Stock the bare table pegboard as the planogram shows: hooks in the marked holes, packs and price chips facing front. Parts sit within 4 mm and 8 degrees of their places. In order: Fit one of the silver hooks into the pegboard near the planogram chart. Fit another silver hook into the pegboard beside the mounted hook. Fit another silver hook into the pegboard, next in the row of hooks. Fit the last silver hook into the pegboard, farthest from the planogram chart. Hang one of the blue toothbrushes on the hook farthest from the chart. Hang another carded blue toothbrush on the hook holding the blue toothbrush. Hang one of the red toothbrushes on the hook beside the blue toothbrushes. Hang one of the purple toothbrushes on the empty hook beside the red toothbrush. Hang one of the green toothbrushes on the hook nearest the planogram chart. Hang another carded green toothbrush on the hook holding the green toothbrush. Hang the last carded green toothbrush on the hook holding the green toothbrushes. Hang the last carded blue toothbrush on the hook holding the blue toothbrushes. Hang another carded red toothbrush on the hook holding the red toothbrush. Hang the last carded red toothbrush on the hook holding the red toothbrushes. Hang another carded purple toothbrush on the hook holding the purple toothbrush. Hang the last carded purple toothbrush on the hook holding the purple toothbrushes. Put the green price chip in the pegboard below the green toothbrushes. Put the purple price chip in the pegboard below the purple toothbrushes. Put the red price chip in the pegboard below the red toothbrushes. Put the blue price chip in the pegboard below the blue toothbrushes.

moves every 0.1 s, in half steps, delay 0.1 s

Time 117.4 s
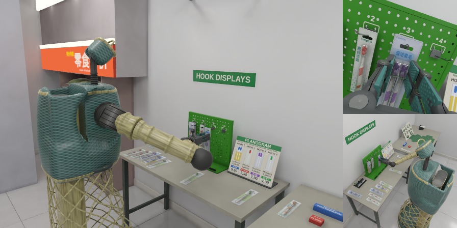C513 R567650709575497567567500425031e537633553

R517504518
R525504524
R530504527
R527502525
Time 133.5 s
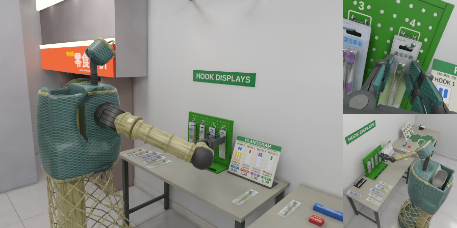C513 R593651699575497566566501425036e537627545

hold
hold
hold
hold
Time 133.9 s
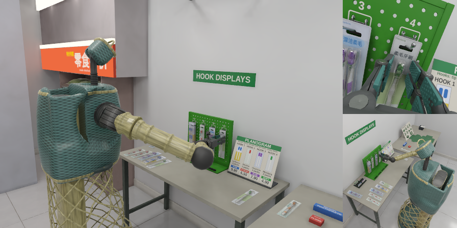C513 R593651699575497566566501425036e537627545

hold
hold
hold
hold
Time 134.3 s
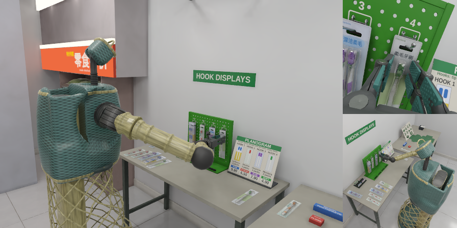C513 R593651700575497566566501425036e537627545

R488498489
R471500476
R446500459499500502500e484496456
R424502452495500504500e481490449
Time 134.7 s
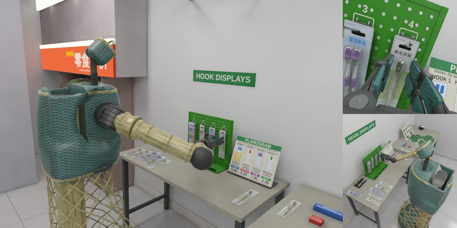C513 R587651694575498566566501425036e535627539

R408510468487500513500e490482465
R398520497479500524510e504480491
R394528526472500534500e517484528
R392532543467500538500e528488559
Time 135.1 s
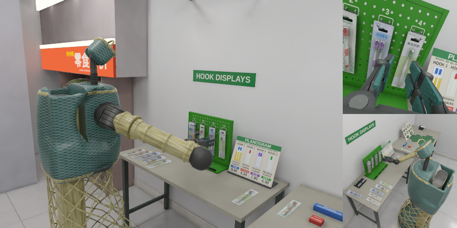C513 R569654691575515565566501425040e534624535

R392536551465500542500e532494581
R391538555465500542500
R391540555463500541500
R391540555463500541500
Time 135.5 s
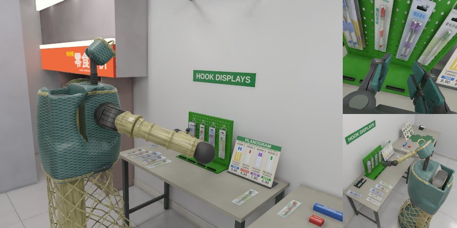C513 R542664702563555555565501424046e542622557

R393540553465500542500e520506621
R392542551464500543500e513512621
R391546548462500542500e506518621
R392548546463500541500
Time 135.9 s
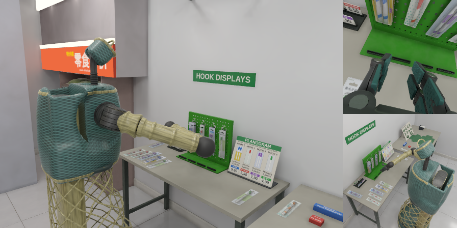C513 R522672711545581539565501424046e544624576

R393554542465500542500
R395558536465500542500
R402562524466500540500e475544589
R416562514470500535500
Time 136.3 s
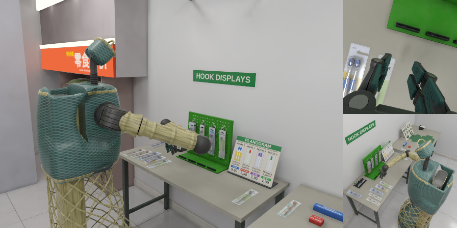C513 R497686720514598512565500424046e541632605

R440550503478500526500
R465534498486500517500
R485516497
R496504499498500503500
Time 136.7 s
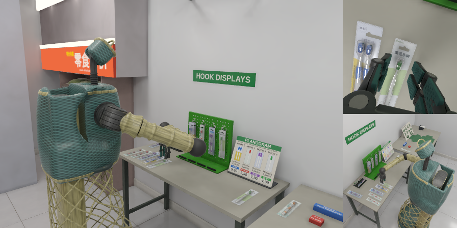C513 R488694720500600500565500424046e538637611

hold
hold
R497510498501500498500
R495524497501500498484
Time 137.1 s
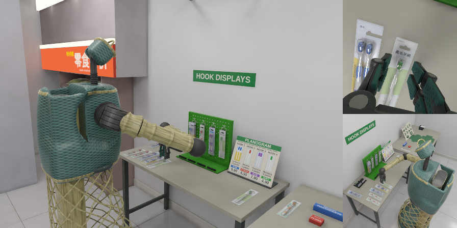C513 R488695720500600500565500424046e538637611

R496534495
R498536496e492522494
R498528499
R497516501
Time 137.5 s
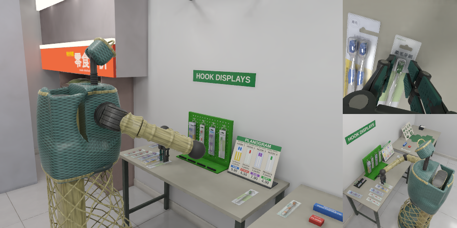C513 R487701719500600500565500424030e537640610

R500508500
R500504500
R500500500
R500498500500500500484
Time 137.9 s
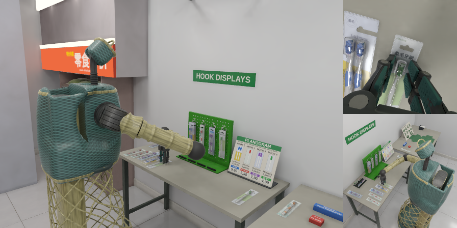C513 R487703719500600500565500424030e536642610

hold
hold
hold
R498500499500500500497
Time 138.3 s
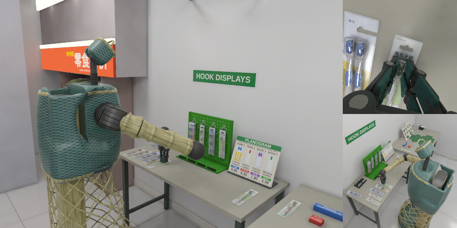C513 R487703719500600500565500424016e536642610

R497500501500500500497
R499500502500500500497
hold
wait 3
R500492500
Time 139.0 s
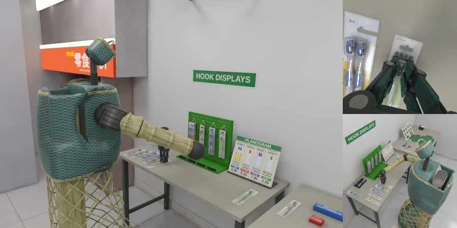C513 R487703719500600500565500424016e536642610

R503478499501500498500
R513456502507500493500
R531436501513500484500e517468482
R558424495522500474500e524456461
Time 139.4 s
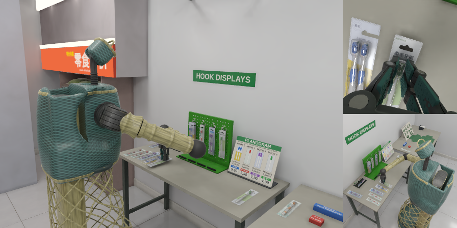C513 R491694720506600505565500424016e539637608

R581424487529500467500e527452434
R596426475533500462500e526456410
R603434465534498460500
R605438457535498458500
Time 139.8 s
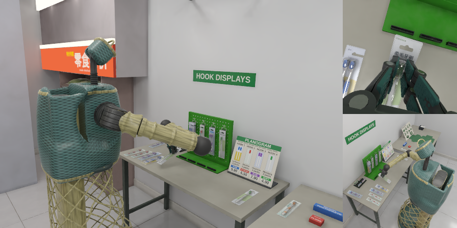C513 R508680716529592526565501424016e543629596

R606442453536500457500
R605446450537500459500e493484373
R605448447537498459500e484488369
R606450445535498458500e476492374
